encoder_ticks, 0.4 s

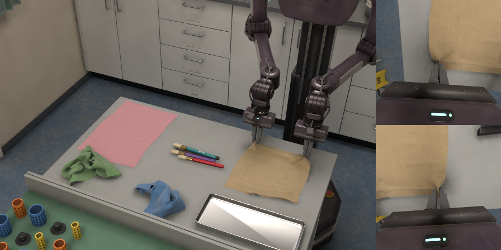R joints -12 1 -27 94 30 -74 -3, 374 -95 873, 12 0 -99, 0 -100 0, 7. L joints -12 1 -26 94 31 -74 -5, 375 99 873, 12 0 -99, 0 -100 0, 2. Torso joints 945. Base. Camera 1768 272 2069, -71 -33 -62, -42 91 -1
1910,2058,1742,3116,2388,1204,2013,7,1910,2055,1747,3115,2401,1204,1993,2,945,0,0,2048

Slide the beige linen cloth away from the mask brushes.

1894,2053,1745,3101,2386,1179,2013,7,1893,2051,1751,3101,2397,1182,1992,0,946,0,0,2048
